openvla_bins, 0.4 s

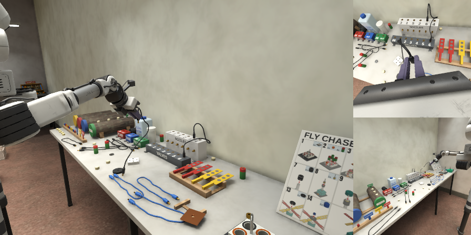R -177 -6 1019, 38 51 77, 88 7 -48, 13. Base. Camera 504, -4 -97 -22

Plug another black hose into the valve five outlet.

174 167 175 133 128 124 0 128 128 128
